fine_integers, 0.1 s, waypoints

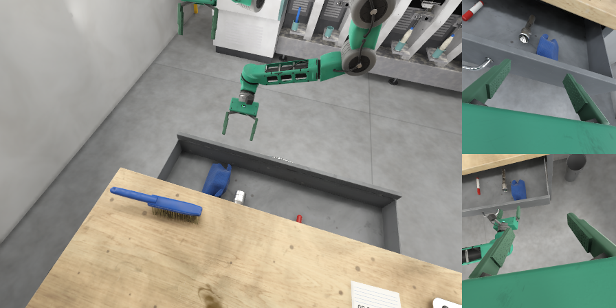R 363 13 436, 31 43 -85, 81 -59 0, 104. L 305 257 133, 53 64 -56, 77 -63 1, 104. Base. Camera 599 764 868, -26 -49 -83, -91 42 3
36256,1325,43628,-24898,-12670,-7182,10400,30498,25658,13259,-22285,-10603,-11930,10371,0,0,0

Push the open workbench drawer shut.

36298,1305,43646,-24898,-12672,-7197,10400,28445,27425,6852,-22397,-10643,-11784,10371,0,-31,0
